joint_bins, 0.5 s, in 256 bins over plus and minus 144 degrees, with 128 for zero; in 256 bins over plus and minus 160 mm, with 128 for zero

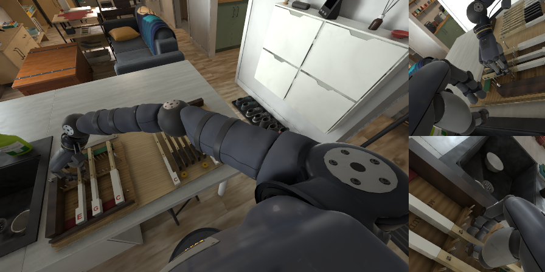R joints 77 -13 -94 41 109 -48 -45, 563 217 975, 1 4 -100, 5 100 4, 9, tips 15 35 124, 24 60 125, 6 59 126, -10 43 56, -22 42 51. L joints 73 75 -68 70 137 -80 -79, 520 441 1131, 11 -28 -96, -35 89 -29, 14, tips 15 -32 124, 23 -61 125, 6 -61 125, -10 -40 66, -21 -39 59. Torso joints 797. Base. Camera 113 -41 1501, 51 -34 -79, -55 -83 0

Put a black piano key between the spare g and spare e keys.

128 128 128 128 128 128 128 34 128 126 128 128 129 128 128 129 128 129 125 131 128 127 130 128 128 128 128 128 128 128 37 128 128 128 128 128 128 128 128 128 128 128 128 128 128 128 128 128 128 128
